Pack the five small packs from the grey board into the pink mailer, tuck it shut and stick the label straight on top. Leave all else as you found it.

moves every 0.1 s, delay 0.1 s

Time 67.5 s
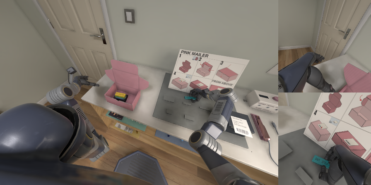C551 R600646358463593502506500600010t518529607i518563608m506544570r490540562l479539556e572614273 L424604362547562563580500440096t515512623i521394624m504394625r487393622l472396602e450634273 E522550

R500481499m500500497r500500497l500500498
R500473499
R500470499m500500497r500501498l500501498
R500472499
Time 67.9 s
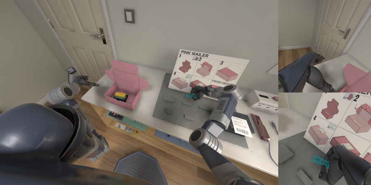C551 R600638358463593502506500600010t518529607i518563608m506544566r490540559l479539553e573612274 L424604362547562563580500440096t515512623i521394624m504394625r487393622l472396602e450634273 E522550

R500483499
R500494499m500501498r500501499l500501499
R500499499
hold
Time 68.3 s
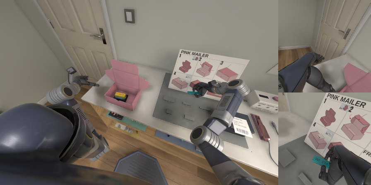C551 R600630358463593502506500600010t518529607i518563608m506544564r490541558l479540552e573610276 L425604362547562563580500440096t515512623i521394624m504394625r487393622l472396602e450634273 E522550

R498498498m500501500r499501499l500501499
R490490496
R480483494
R466483491500501500500
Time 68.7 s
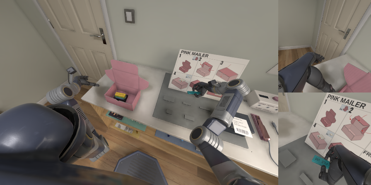C551 R599629358463593502506500600010t518529607i518563608m506545563r490542557l478542551e572611276 L424604362547562563580500440096t515512623i521394624m504394625r487393622l472396602e450634273 E522550

R455487488500502500500
R449491487500502500500
R449494486500502501500e472515486
R449495487500502501500
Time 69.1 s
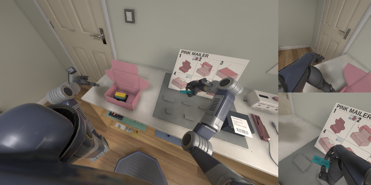C551 R580623353463593504509500600010t518529607i518563608m506545563r490542556l478542551e563617271 L425604362547562563580500440096t515512623i521394624m504394625r487393622l472396602e450634273 E522550

R449495487500502500500
R450495486500502500500
R450495486
R449495487499501501500
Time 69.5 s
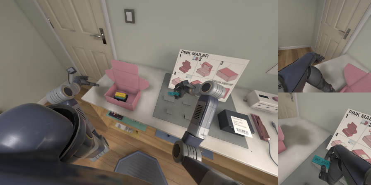C551 R557621347463593505513499599010t518529607i518563608m506545563r490542556l478542551e552623264 L425604362547562563580500440096t515512623i521394624m504394625r487393622l472396602e450634273 E522550

R449495487499502501500
R450495487500502500500
R450495487500502500500
R449495489500502500500
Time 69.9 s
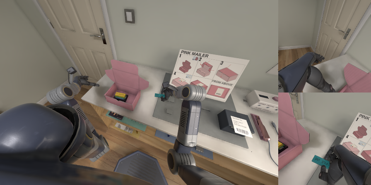C551 R537619343463593506515500599010t518529607i518563608m506545563r490542556l478542551e546626258 L425604362547562563580500440096t515512623i521394624m504394625r487393622l472396602e450634273 E522550

R448495493500502500500
R449495500500502501500
R449496506500502501500
R450497512500502500500
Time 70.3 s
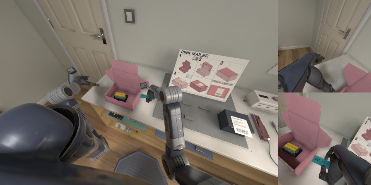C551 R514617339463593507518500598010t518529607i518563608m506545563r490542556l478542551e539625257 L425604362547562563580500440096t515512623i521394624m504394625r487393622l472396602e450634273 E522550

R452497517500502500500
R453497520500502500500
R454497522501502500500
R455498523501502500500
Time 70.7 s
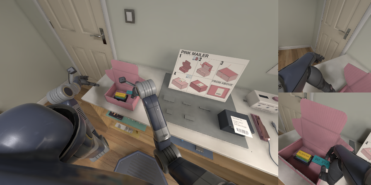C551 R492616346464593508522501598010t518529607i518563608m506545563r490542556l478542551e531618263 L425604362547562563580500440096t515512623i521394624m504394625r487393622l472396602e450634273 E522550

R456500523501502501500
R462510520501502501500
R471523517
R484534511t499505497i502492496r500501499
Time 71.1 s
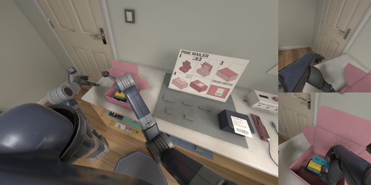C551 R470617357464593509525500597010t518529607i518563608m506545563r490542556l478542551e522608270 L425604362547562563580500440096t515512623i521394624m504394625r487393622l472396602e451634273 E522550

R497539506
R503535502
R503526500500501500500t499504498i500494498
R501514499t500501499i500498499
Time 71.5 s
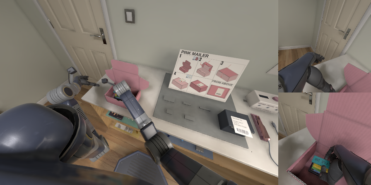C551 R466633361464593509525500597010t517529607i518563608m506545563r490543556l478542550e522609269 L425604362547562563580500440096t515512623i521394624m504394625r487393622l472396602e450634273 E522550

Rt501499500i500501500
Rt500497500i500502500
Rt500496501i500503500
Rt500495501i500504500
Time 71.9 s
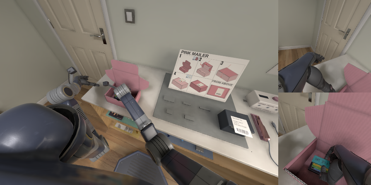C551 R466637361464593509526500597012t517528607i518565608m506545563r490543556l478542550e523610268 L425604362547562563580500440096t515512623i521394624m504394625r487393622l472396602e450634273 E522550

Rt499495499i499507499m500499505r500497503l501498503
Rm500498507r500498506l501498505
Rm500498507r500499505l501497505
Rm500500506r500500503l500499505
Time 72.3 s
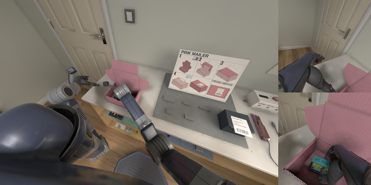C551 R466637361464593509526500597021t516522606i517571608m506544567r490540559l479540553e523610268 L425604362547562563580500440096t515512623i521394624m504394625r487393622l472396602e450634273 E522550

Rm500500504r500500502
R501499499m500500503r500500502l500501503
Rr500500502l501500502
Rr500500502
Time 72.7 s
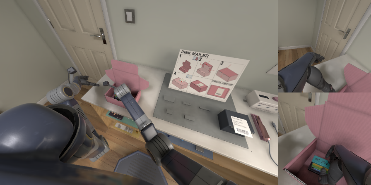C551 R466637361464593509526500597022t516521606i517572607m506543574r490540563l478539558e523610268 L425604362547562563580500440096t515512623i521394624m504394625r487393622l472396602e450634273 E522550

Rr500500502
R500497499r500500502
R500486499
R500474498
R500462495e491491503
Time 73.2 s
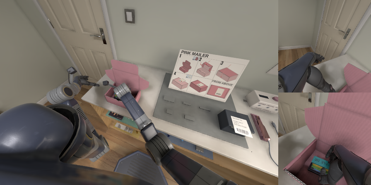C551 R466636361464593509526500597022t516521606i517572607m506543574r490540565l479539559e522610269 L425604362547562563580500440096t515512623i521394624m504394625r487393622l472396602e450634273 E522550

R502456491501501501500
R511458484502503503500
R522466478503505506500
R533478474503507509500
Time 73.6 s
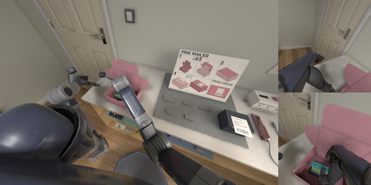C551 R468616357462592512528499596022t516521606i517572607m506543574r490540566l479539559e520608269 L425604362547562563580500440096t515512623i521394624m504394625r487393622l472396602e451634273 E522550

R539488472504508510500
R541493471505508511500
R541493470505508511500
R542494470504509511500
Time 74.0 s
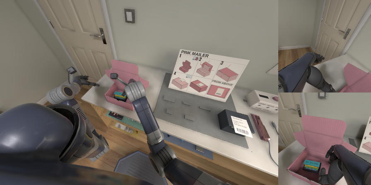C551 R483609346450584523539498592022t516521606i517572607m506543574r490540566l479539559e528620259 L425604362547562563580500440096t515512623i521394624m504394625r487393622l472396602e450634273 E522550

R541494471504509511500
R534495476504507509500
R526496481503505507500
R515498489501503504500
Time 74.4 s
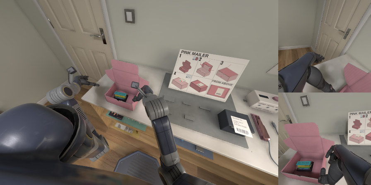C551 R498606336442574534550499587022t516521606i517572607m506543574r490540566l479539559e537629247 L425604362547562563580500440096t515512623i521394624m504394625r487393622l472396602e450634273 E522550

hold
hold
hold
hold
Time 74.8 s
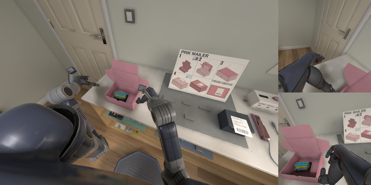C551 R503605333440571537553500585022t516521606i517572607m506543574r490540566l479539559e539630244 L425604362547562563580500440096t515512623i521394624m504394625r487393622l472396602e450634273 E522550

Rt501499504i499503506
Rt502490514i498513515
Rt501478517i498525516
Rt501471511i500527508
Rt500477503
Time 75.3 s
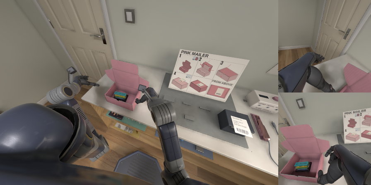C551 R503605333440571537553500585033t518515616i515582620m506543574r490540566l479539559e539630244 L425604362547562563580500440096t515512623i521394624m504394625r487393622l472396602e450634273 E522550

Rt498488500i501507499
hold
Rt498499500
hold
